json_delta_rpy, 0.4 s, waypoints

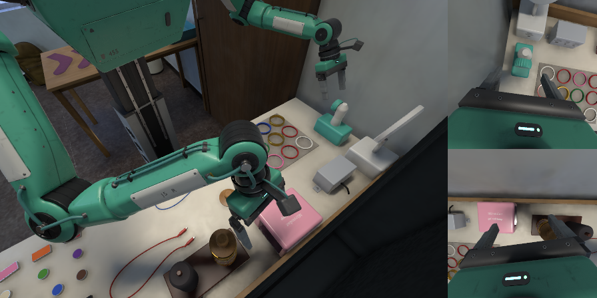R 568 -54 1027, 34 0 -94, 0 -100 1, 110. L 443 531 991, 49 -8 -87, -18 -98 -1, 86. Base. Camera 634 -213 1479, -47 42 -78, 70 71 -5

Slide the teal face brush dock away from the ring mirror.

{"right": {"position": {"x": 15.7, "y": 19.6, "z": -22.2}, "rotation": {"roll": 0.3, "pitch": -0.3, "yaw": 0.5}}, "left": {"position": {"x": 0.7, "y": 5.2, "z": -96.6}, "rotation": {"roll": -0.1, "pitch": -0.1, "yaw": -0.3}}}
